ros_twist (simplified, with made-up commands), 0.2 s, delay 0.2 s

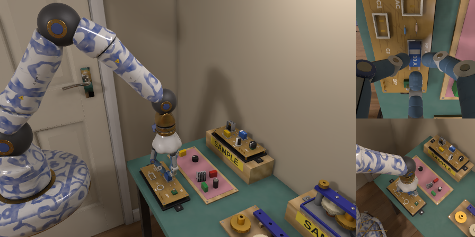R 490 20 66, 2 0 -100, 98 -20 2, 19, tips 0 -17 147, 15 9 147, -15 9 147. Base. Camera 412 -693 658, 14 86 -49, 99 -17 -2

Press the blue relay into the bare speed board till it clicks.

twist: {linear: {x: 0.001, y: 0.004, z: -0.003}, angular: {x: 0.00, y: 0.00, z: 0.00}}
gripper: {position: 0.003}
thumb: {thumb_x: 0.000, thumb_y: 0.015, thumb_z: 0.000}
index: {index_x: -0.014, index_y: -0.008, index_z: 0.001}
middle: {middle_x: 0.011, middle_y: -0.006, middle_z: 0.000}
cmd_vel: {linear: {x: 0.000, y: 0.000}, angular: {z: 0.00}}
